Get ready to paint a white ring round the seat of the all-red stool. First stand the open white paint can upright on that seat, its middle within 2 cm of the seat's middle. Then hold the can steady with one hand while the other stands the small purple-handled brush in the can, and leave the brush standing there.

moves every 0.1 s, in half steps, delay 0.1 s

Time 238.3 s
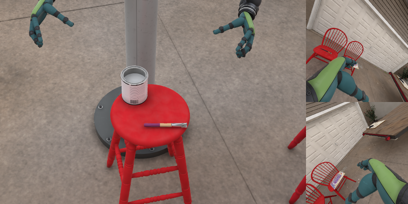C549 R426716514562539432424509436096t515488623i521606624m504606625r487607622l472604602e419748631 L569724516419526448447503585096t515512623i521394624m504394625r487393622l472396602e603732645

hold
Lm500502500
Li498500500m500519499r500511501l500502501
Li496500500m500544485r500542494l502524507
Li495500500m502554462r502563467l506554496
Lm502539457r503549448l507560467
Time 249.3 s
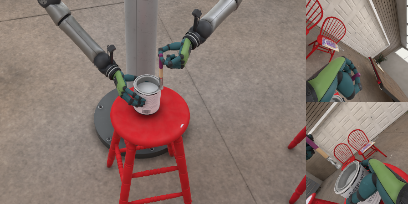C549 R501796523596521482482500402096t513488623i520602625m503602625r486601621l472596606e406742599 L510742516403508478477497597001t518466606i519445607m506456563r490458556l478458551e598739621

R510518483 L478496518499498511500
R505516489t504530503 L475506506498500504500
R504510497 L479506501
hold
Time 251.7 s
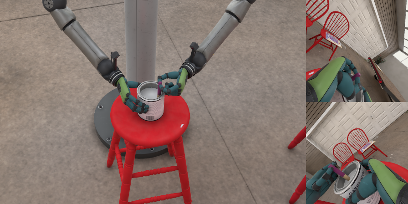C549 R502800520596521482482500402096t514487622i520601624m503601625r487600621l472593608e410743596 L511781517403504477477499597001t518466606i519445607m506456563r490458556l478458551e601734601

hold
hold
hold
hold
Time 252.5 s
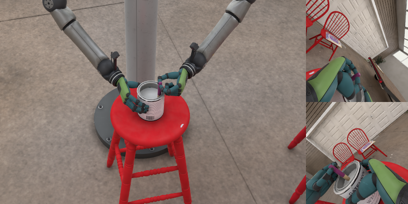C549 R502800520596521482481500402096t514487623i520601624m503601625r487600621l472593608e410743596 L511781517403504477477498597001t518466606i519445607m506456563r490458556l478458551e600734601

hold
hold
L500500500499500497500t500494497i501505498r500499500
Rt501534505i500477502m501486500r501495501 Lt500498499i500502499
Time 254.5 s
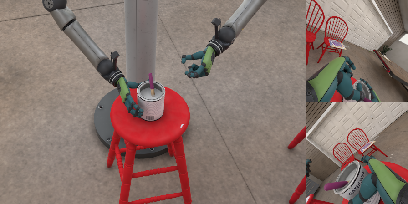C549 R502800520596521482482500402096t515464607i521630607m504630609r487630605l471621588e410743596 L535761523406532487486500599029t516484607i516423608m506457574r490459566l478461559e625711609

R488498503 L534458507501506487500
R476494504 L528466506501504489500
R462488506500498504500l499502497 L516480503501502494500
R452480508500494509500
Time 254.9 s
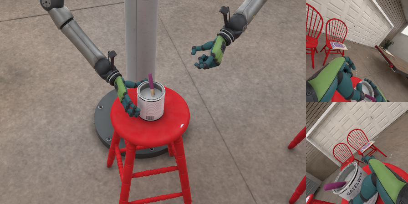C549 R499799521596521482482500402096t515464606i521630607m504631608r487631605l470623586e407742597 L542753525410542491490500599029t516484607i516423608m506457574r490459566l478461559e632697610

R440470510502492514500
R438458511502490519500
R437446512501486521500
R436436510501486522500
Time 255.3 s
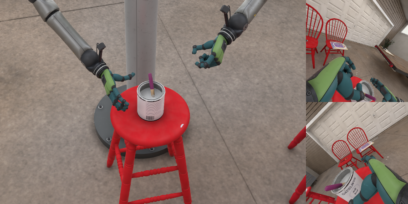C549 R486792523594533489488500401096t515464606i521630607m504631608r487631605l470623586e394736600 L542753525410542491490500599029t516484607i516423608m506457574r490459566l478461559e633696610

R446436508501488521500
R461440508502490519500
R470448503502490514500 L500500500
R479458503502492510500
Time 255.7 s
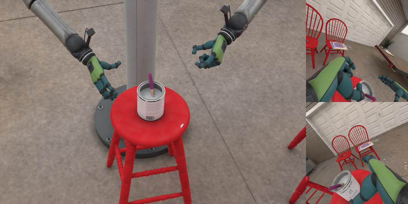C549 R475779525588547497496500400096t515464606i521630607m504631608r487631605l470623586e380726605 L542753525410542491490500599029t516484607i516423608m506457574r490459566l478461559e633696610

R488476501500496504500
hold
R500500500
hold
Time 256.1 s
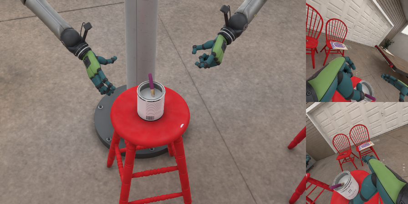C549 R473775526587550499499500400096t515464606i521630607m504631608r487631605l470623586e375721605 L542753525410542491490500599029t516484607i516423608m506457574r490459566l478461559e633696610

hold
hold
hold
hold
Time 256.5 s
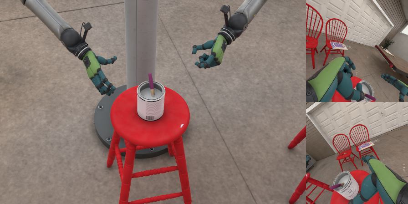C549 R473775526587550499499500400096t515464606i521630607m504631608r487631605l470623586e375721605 L542753525410542491490500599029t516484607i516423608m506457574r490459566l478461559e633696610

hold
hold
hold
hold
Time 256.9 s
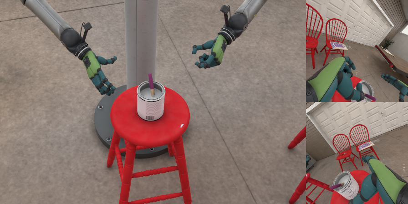C549 R473775526587550499499500400096t515464606i521630607m504631608r487631605l470623586e375721605 L542753525410542491490500599029t516484607i516423608m506457574r490459566l478461559e633696610

hold
hold
hold
hold
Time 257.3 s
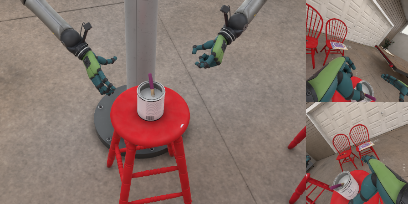C549 R473775526587550499499500400096t515464606i521630607m504631608r487631605l470623586e375721605 L542753525410542491490500599029t516484607i516423608m506457574r490459566l478461559e633696610

done
